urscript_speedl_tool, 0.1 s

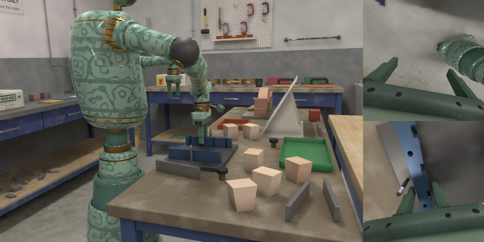R 79 326 1245, 2 100 -1, -36 0 -93, 38. L -50 209 1852, 0 100 -1, -36 0 -93, 110. Base. Camera 368, -1 19 98, 100 3 0

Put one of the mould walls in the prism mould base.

speedl(in_tool([-0.004, -0.002, -0.126, 0.00, 0.00, 0.00]), a=5) # right
rq_move(167) # right
speedl(in_tool([0.000, 0.000, 0.000, 0.00, 0.00, 0.00]), a=5) # left
rq_move(0) # left
set_base([0.000, 0.000, 0.00])
